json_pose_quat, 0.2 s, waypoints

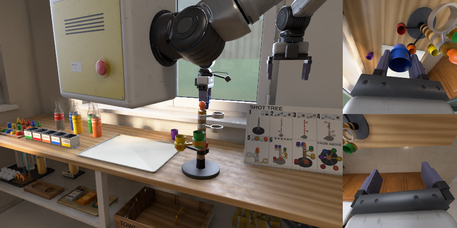R 398 -365 1238, 0 0 -100, 34 -94 0, 94. L 528 -1 1112, 0 0 -100, -98 -18 0, 46. Base. Camera -432 -508 1294, 78 58 -23, 59 -81 0
{"right": {"position": [0.398, -0.365, 1.238], "rotation": [0.001, 0.985, 0.173, 0.000], "gripper": 0.094}, "left": {"position": [0.528, -0.001, 1.112], "rotation": [0.000, 0.768, -0.640, -0.001], "gripper": 0.046}, "base": [0.000, 0.000, 0.000]}

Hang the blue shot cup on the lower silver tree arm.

{"right": {"position": [0.398, -0.364, 1.238]}, "left": {"position": [0.497, -0.050, 1.138], "rotation": [0.000, 0.790, -0.613, -0.001], "gripper": 0.044}}
